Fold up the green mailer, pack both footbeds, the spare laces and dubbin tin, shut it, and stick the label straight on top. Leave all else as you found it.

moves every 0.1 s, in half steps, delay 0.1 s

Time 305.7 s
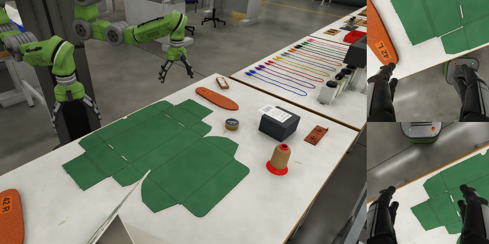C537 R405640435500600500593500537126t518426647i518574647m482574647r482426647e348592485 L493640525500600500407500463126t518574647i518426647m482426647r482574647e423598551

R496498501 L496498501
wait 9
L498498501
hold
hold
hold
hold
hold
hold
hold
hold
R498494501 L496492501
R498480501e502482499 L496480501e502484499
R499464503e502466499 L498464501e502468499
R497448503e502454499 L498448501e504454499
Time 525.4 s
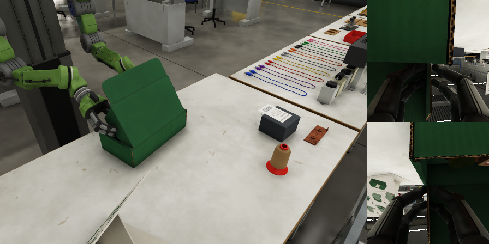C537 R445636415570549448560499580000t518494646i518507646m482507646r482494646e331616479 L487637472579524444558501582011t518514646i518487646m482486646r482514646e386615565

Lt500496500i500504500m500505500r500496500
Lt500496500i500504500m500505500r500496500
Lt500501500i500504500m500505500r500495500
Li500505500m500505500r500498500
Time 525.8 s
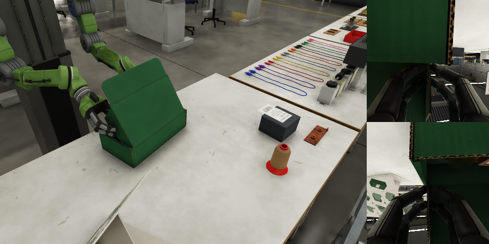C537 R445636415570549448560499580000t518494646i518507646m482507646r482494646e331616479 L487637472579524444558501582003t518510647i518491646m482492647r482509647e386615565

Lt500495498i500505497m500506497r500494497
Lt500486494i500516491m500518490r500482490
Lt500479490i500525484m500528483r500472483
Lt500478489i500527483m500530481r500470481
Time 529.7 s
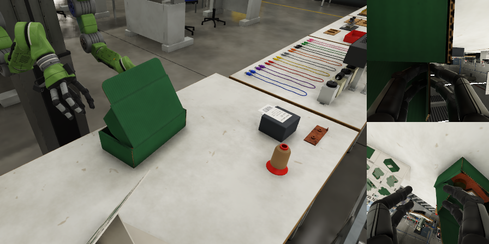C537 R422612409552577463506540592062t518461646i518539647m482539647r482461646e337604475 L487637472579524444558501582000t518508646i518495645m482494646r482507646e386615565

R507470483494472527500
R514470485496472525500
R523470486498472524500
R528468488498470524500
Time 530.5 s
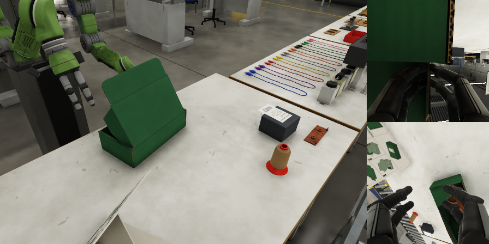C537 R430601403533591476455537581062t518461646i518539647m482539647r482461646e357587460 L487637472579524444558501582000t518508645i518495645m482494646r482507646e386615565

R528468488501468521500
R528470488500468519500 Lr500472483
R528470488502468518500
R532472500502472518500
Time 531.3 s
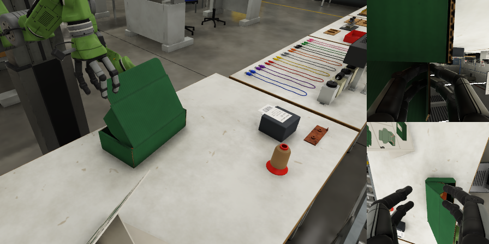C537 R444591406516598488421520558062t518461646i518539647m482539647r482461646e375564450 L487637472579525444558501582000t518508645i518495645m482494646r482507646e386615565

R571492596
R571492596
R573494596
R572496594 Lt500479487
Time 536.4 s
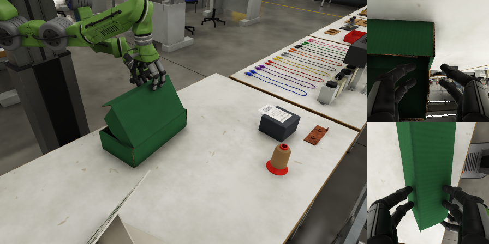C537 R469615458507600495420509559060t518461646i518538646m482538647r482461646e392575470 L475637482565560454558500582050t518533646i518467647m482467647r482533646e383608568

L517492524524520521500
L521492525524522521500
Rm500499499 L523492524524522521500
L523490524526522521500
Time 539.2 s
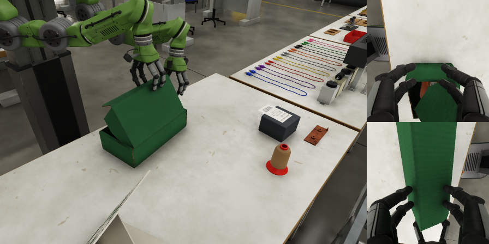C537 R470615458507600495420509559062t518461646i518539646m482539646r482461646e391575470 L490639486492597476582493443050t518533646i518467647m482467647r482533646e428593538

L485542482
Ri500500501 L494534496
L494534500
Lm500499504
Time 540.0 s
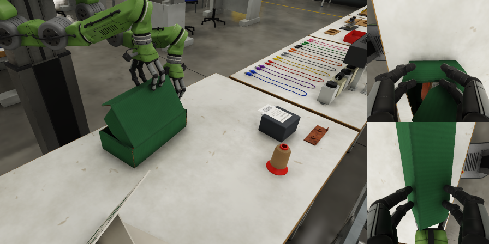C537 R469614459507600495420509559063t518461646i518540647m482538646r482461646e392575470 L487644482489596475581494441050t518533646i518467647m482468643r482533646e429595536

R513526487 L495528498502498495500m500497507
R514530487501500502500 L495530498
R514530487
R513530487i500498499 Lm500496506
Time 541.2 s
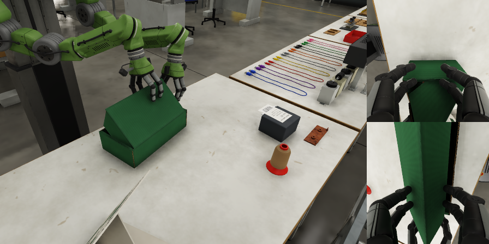C537 R468629459526595481424532556063t518460646i518539646m482539647r482460646e378592474 L487643483489596475581494441050t518533646i518467647m482469647r482533646e429594536

Rr500502500 Lm500492504
Rt501502501i500498500
hold
R504510494t500507500i500490499m500489499r500510499 Lm500492503
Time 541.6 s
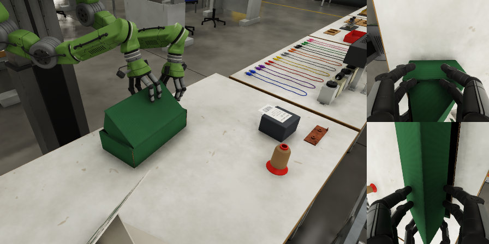C537 R467631460531593478425538555063t518460647i518540647m482539647r482460647e375595475 L487643483489596475581494441050t518533646i518467647m482468647r482533646e429594536

R504514494499500498500t500506499m500490499
R504520494497500497500 Lm500491503
R501524496496500495500r500507499
R499526496496500493500 Lm500491504
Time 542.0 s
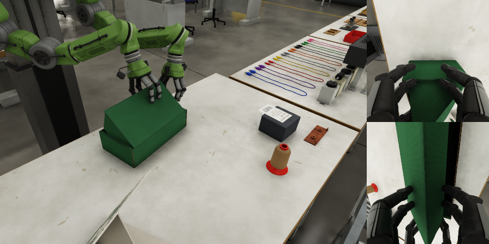C537 R468632460532592477426540554056t519464646i518536646m482536646r482464646e374595476 L487643482489596475581494441050t518533646i518467647m482468646r482533646e429594536

R497526499496500493500
R497524499496500495500r500504500
R497524499500500500500 Lm500490504
R497522499504500507500t500501500i500497500m500497500r500501501
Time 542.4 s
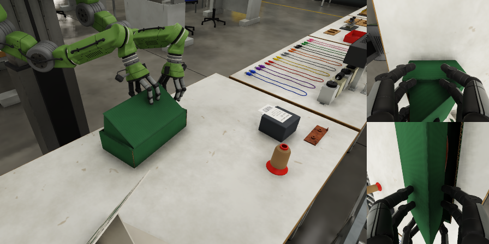C537 R467634460538589473428546552055t519464646i518535646m482535646r482465646e370599477 L487643482489596475581494441050t518533646i518467647m482468646r482533646e429594536

R497518499508500512500t499500500i500499500m500499500r500500501
R497514499510500516500t500499500i500501500m501500500r500499501
R497512499513500519500r500499501 Lm500489504
R496510499519500525500t500499500m500499499r500499500
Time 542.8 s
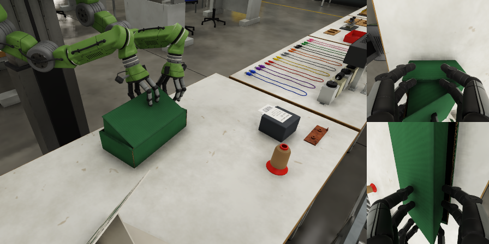C537 R466636461533591476426540554058t518463646i518537647m482537647r482464646e371598476 L487643482489596475581494441050t518533646i518467647m482468646r482533646e429594536

R496504499523500530500t500502500i500495499m500495499r500503500
R494504502523500530500t500505500i500491499m500491499r500509499
R492508503520500527500i500493499 Lm500489505
R491512503516500522500t500507499i500493499m500493499r500512499
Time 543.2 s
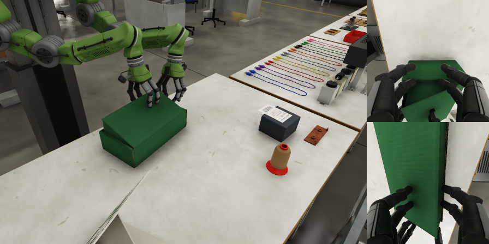C537 R464637462516598489421520558056t519462646i518534646m482534646r482460646e379592474 L488643482489596475581494441050t518533646i518467647m482466646r482533646e429594536

R491516503513500519500t500508499i500492499m500492499r500514499
R492518503511500513500t500508499i500491499m500491499r500514498
R494520502508500512500t500494501i500509501m500509501r500496501
R496522501r500491501
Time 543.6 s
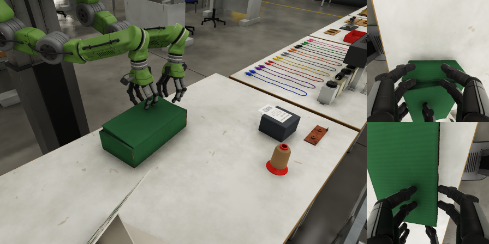C537 R462639463504600497419504559038t519472645i518526645m482526645r482471646e384588472 L488643482489596475581494441050t518533646i518467647m482467646r482533646e429594536

R499516498503500503500r500487502
Rr500489501 Lm500490504
Rm500501500r500491501
R501502497r500492501 L501502497500500500500
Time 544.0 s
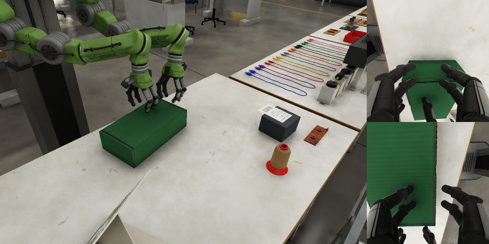C537 R461642464501600500419500559057t519463646i518537646m482537646r482465646e385588471 L487643482489596475581494441050t518533646i518467647m482467647r482533646e429594536

Rr500493501
hold
Rr500495501
Lm500499500
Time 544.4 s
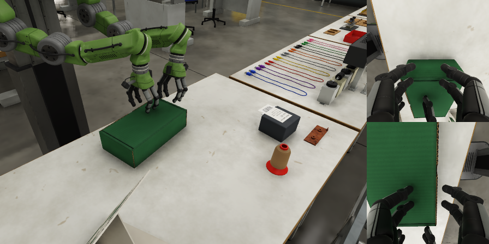C537 R462642464500600500419500559058t519463647i518537646m482537646r482461647e385588472 L489642482487596475580495441050t518533646i518467647m482460650r482533646e430593535

R496502499 Lm500500499
R497512499r500498500 Lm500500499
R497520499r500499500 Lm500500499
R497524499r500500501 Lm500501499
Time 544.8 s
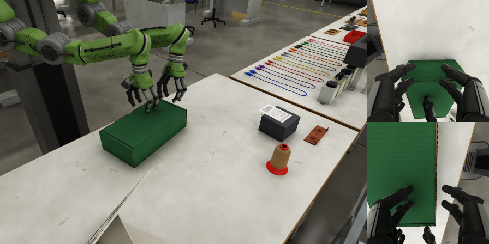C537 R461642464501600500419501559058t519463647i518537646m482537646r482459647e385589472 L488643482488596475581495441050t518533646i518467647m482462648r482533646e429593536

R496526501r500500501 Lm500502499
R496526501 Lm500502500
Rr500500501 Lm500503500
R494524502503498508500r500500502
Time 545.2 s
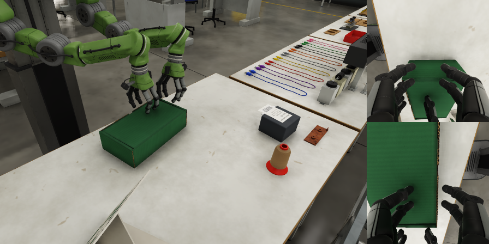C537 R462643464503600499419503559057t519464646i518537646m482537646r482461646e384590472 L487643482489596476580494441050t518533646i518467647m482464647r482533646e429594536

R494524502t500498501 Lm500503500
Rr500500502 Lm500504500
R494512502t500503500i500496500m500496500r500503501 L501494497t500496500i500504500m500505500r500497500
R494480502t500508500i500491500m500491500r500509501 L502464499t500491500i500509500m500510500r500491500
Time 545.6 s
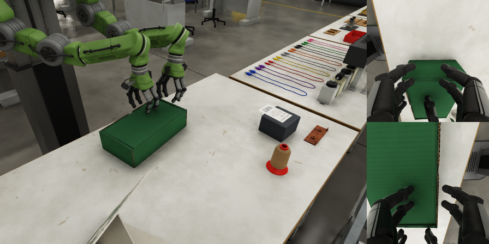C537 R462643464503600499419503559056t519465646i518537646m482537646r482462646e384590472 L487643482489596476580495441050t518533646i518467647m482464647r482533646e429594536

R497450497499500504500t500512500i500488500m500488500r500512500 L502434499t500488500i500512500m500512500r500488500
R504436488492502496500t500510500i500489500m500489500r500512500 L501424504506500498500t500488500i500512500m500513500r500488500
R504452480485506488500t500504500i500495500m500495500r500505500 L500432506511500496500t500489500i500512500m500513500r500489500
R507476472479508482500t500502500i500496500m500497500r500505500 L503446508518498492500t500495500i500505500m500506500r500496500
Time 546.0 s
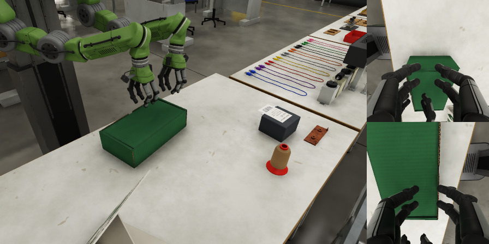C537 R463635462503600496420505560033t519476646i518525646m482525646r482473646e385587472 L489631482489597478581495441024t518519647i518480647m482478647r482521646e430589535

R513490464476510479500t500508498i500488497m500488497r500512497 L509458508524498490500t500496500i500505500m500506499r500495500
R516498461475510477500t500500501i500500501m500500501r500501500 L513468508528498490500t500495498i500507497m500508497r500493498
R518500460475510477500t500499501i500501501m500501501r500500501 L513474506527498491500t500499500i500501500m500501500r500500501
R516500461473510477500 L505484502517500494500t500498499i500504499m500503499r500497499
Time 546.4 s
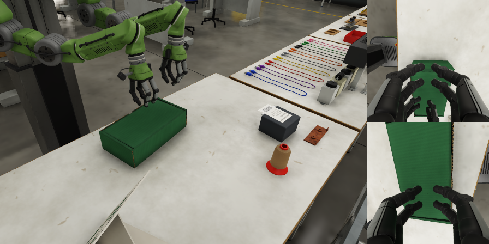C537 R466632454518596479427527562025t519479646i518520646m482520646r482479646e381590473 L491623484496600494581500442009t518513646i518487645m482486646r482514646e432582531

R514498461473510476500t500499500 Lt500490496i500514494m500514494r500486494
R515498463473510476500 L497498503t500500501i500501500m500501500r500498500
R516498465473510476500 Lt500503502i500495502m500497502r500503502
R515498463475510475500
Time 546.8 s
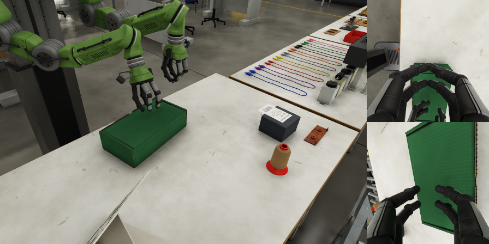C537 R471632446530587460437550560029t519477647i518523647m482523647r482477647e377596474 L492622485498600499581501442001t518509645i518493644m482492644r482508644e432580529

R516498461475510475500 Lt500503501
R516500461473510477500 L497500499
R516500461473510476500
R517500463473510476500
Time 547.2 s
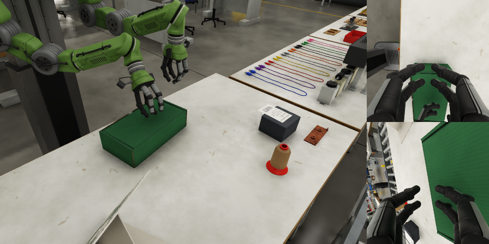C537 R475632437540572443451569553030t519477647i518523647m482523647r482477647e374600475 L492622485498600499581502442012t518514647i518486647m482486647r482514647e433580529

R517500463473510476500
R517498463473510476500
R516500461475510475500
R516500461475510475500
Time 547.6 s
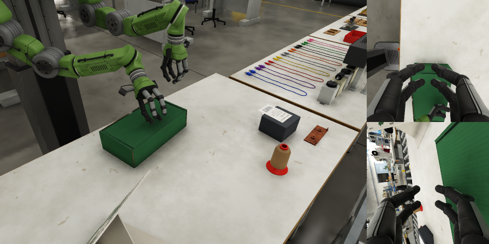C537 R479631429546553429468585542030t519477647i518523647m482523647r482477647e373604476 L492622485498600499581501442012t518514647i518486647m482486647r482514647e432580529

R514500466476508479500
R508500480485506488500
R500500494494502496500
hold
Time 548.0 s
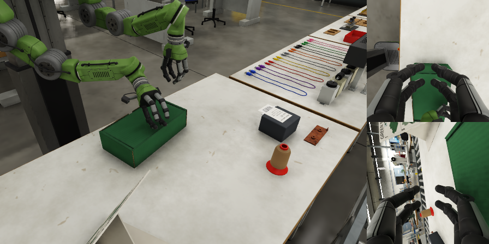C537 R482631423548538420481593532030t519477647i518523647m482523647r482477647e375605476 L492622485498600499581501442012t518514647i518486647m482486647r482514647e432580529

hold
hold
R498498501
B502503501
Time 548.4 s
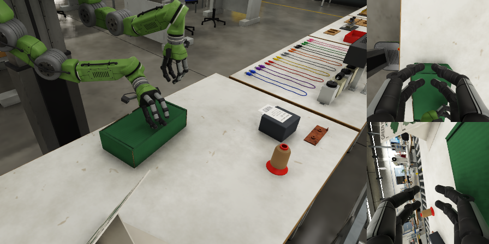C537 R482631423548537420481593532030t519477647i518523647m482523647r482477647e375606476 L492622485498600499581501442012t518514647i518486647m482486647r482514647e432580529

B507510504
B515520509
B522529513
B528537516
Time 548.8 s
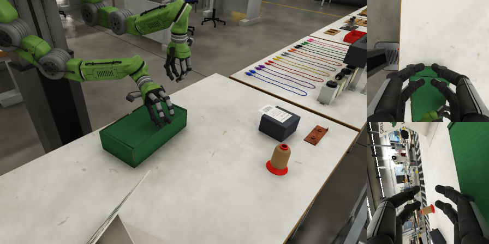C537 R488630427549537421481593532030t519477647i518523647m482523647r482477647e380606477 L497621488498600500582501443012t518514647i518486647m482486647r482514647e437580531

B532545519
B536551522
B539554523
B541557524
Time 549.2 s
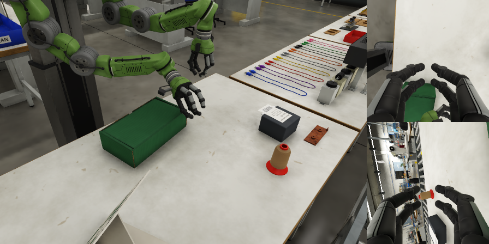C537 R518631443553537424478593530030t519477647i518523647m482523647r482477647e403605486 L523622505498600499585502448012t518514647i518486647m482486647r482514647e457580543

B541557525
B540556525
B538552523
B535548520
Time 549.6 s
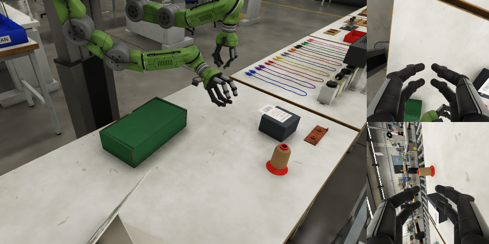C537 R550631465559537428476593529030t519477647i518523647m482523647r482477647e432606499 L551622527498600499589502454012t518514647i518486647m482486647r482514647e482580560

B530542518
B525535515
B519525511
B512515507
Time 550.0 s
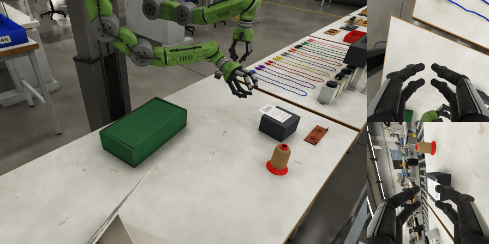C537 R572631481562537431475593527030t519477647i518523647m482523647r482477647e454606511 L570622544498600498591502458012t518514647i518486647m482486647r482514647e501580574

hold
hold
hold
hold
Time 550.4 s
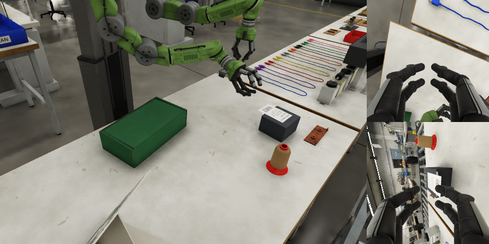C537 R575631483563537431475593527030t519477647i518523647m482523647r482477647e459606514 L572622546498600499591501459012t518514647i518486647m482486647r482514647e505580577

hold
hold
hold
hold
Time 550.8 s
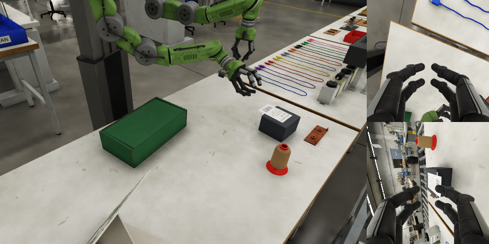C537 R575631484563537432475593527030t519477647i518523647m482523647r482477647e459605514 L572622546498600499591502459012t518514647i518486647m482486647r482514647e506580577

hold
hold
R497502499
R508522493499500498500
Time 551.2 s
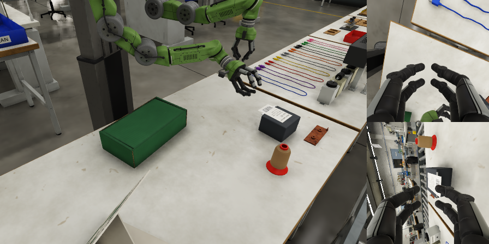C537 R575631484563537432475593527030t519477647i518523647m482523647r482477647e459606514 L572622546498600499591501459012t518514647i518486647m482486647r482514647e505580577

R519544487
R525558485497498497500
R524556483
R519548483
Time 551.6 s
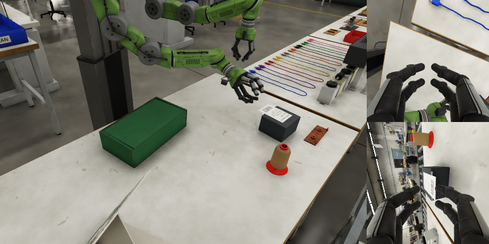C537 R579640481563535431476594526030t519477647i518523647m482523647r482477647e463605514 L572622546498600499591501459012t518514647i518486647m482486647r482514647e505580577

R519532481499498498500
R518520479
R519510476
R519506476
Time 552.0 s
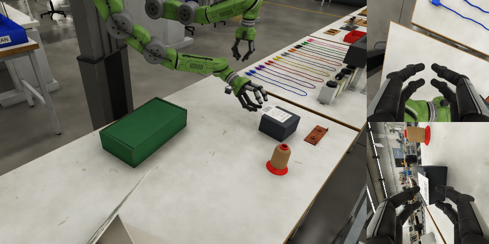C537 R584646477564534431477594525030t519477647i518523647m482523647r482477647e469603513 L572622546498600499591501459012t518514647i518486647m482486647r482514647e505580577

R518504477
R510502486
hold
hold
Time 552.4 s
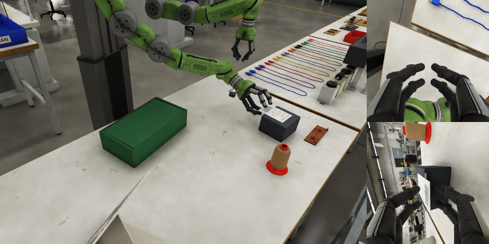C537 R587648474564534431477594525030t519477647i518523647m482523647r482477647e474600511 L572622546498600499591501459012t518514647i518486647m482486647r482514647e505580577

hold
hold
R497498499t500503500i500497500m500496500r500504500
Rt500505500i500494500m500494500r500506500
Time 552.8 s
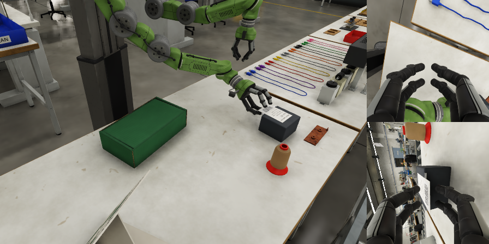C537 R587647474564534432477594525029t519477647i518523647m482523647r482477647e474600511 L572622546498600499591501459012t518514647i518486647m482486647r482514647e505580577

Rt500505500r500506500
Rt500505500i500494500m500494500r500506500
Rt500505500i500494500m500494500r500506500
Rt500505500i500494500m500494500r500506500
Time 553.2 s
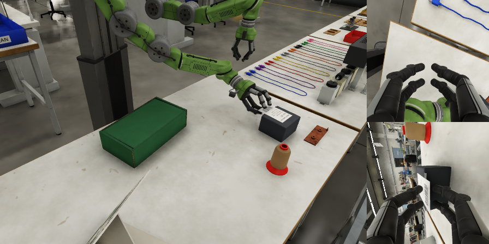C537 R587648474564534432477594525017t519484647i518516647m482516647r482484647e474600511 L572622546498600499591501459012t518514647i518486647m482486647r482514647e505580577

Rt500505500i500494500m500494500r500506500
Rt500505500i500494500m500494500r500506500
Rt500505500i500494500m500494500r500506500
Rt500505500i500494500m500494500r500506500
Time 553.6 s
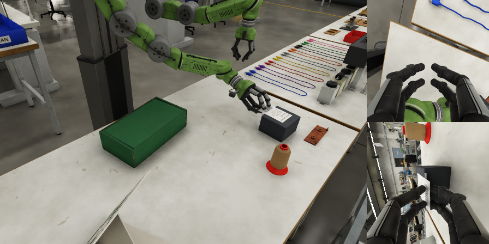C537 R587648474564534432477594525004t519490647i518509647m482509647r482490647e474600511 L572622546498600499591501459012t518514647i518486647m482486647r482514647e505580577

R497496499t500505500r500505499
R496484501t500502498i500495497m500495497r500506497
R494472502t500505497i500490495m500490495r500510495
R492464507t500508495i500485492m500486492r500514492
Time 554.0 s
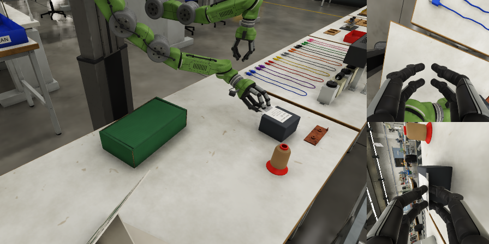C537 R587646474564534432477594525000t519493647i518506647m482507647r482493647e473600511 L572622546498600499591501459012t518514647i518486647m482486647r482514647e505580577

R485460511499500498500i500488493r500513493
R482452517497500497500i500488494
R477450518494500496500
R477446520494500496500i500489495
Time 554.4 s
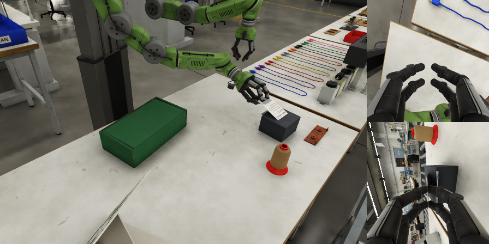C537 R585637477565533431478594524000t519493646i518505646m482506646r482494646e469602512 L572622546498600499591501459012t518514647i518486647m482486647r482514647e505580577

R476446523496502495500
R478444522496502495500
R477450520494500496500
R484466514
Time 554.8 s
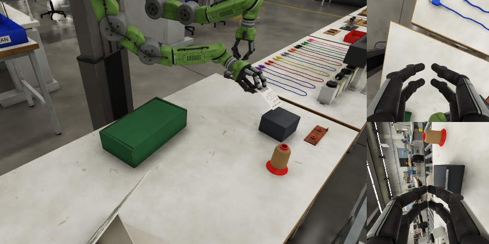C537 R580626481566529430480596521000t519493646i518505646m482506646r482494646e463604513 L572622546498600499591502459012t518514647i518486647m482486647r482514647e505580577

hold
hold
hold
hold
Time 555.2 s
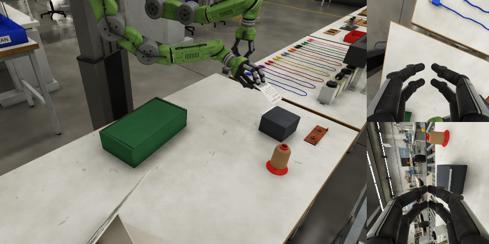C537 R579623482566528430481596520000t519493646i518505646m482506646r482494646e461605514 L572622546498600499591501459012t518514647i518486647m482486647r482514647e505580577

hold
B496495497
B489486492
B480475486
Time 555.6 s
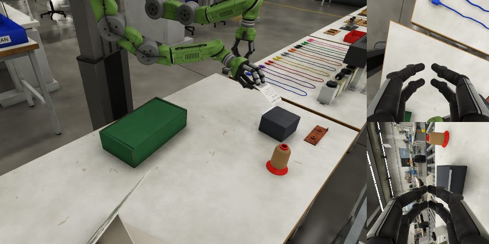C537 R578624481566528430481596520000t519493646i518505646m482506646r482494646e461605513 L572623545497600498591502458012t518514647i518486647m482486647r482514647e505580577

B472466480
B465458475
B461452472
B458449471
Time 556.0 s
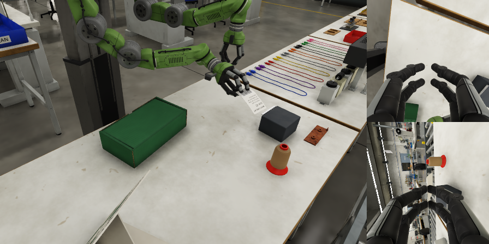C537 R555624463561528426482596521000t519493646i518505646m482506646r482494646e442605504 L553622527498600499588501453012t518514647i518486647m482486647r482514647e490580565

B457448470
B458450470
B461453472
B466459475
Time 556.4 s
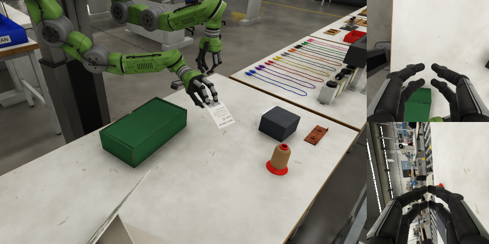C537 R522623441555527421485596523000t519493646i518505646m482506646r482494646e414605491 L525622505498600499584501446012t518514647i518486647m482486647r482514647e466580548

B472466480
B479475485
B488484491
hold
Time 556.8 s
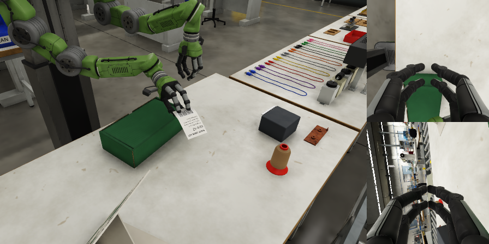C537 R499623428551528418486596524000t519493646i518505646m482506646r482494646e393605483 L506622492498600500581501441012t518514647i518486647m482486647r482514647e449580537

hold
hold
hold
hold
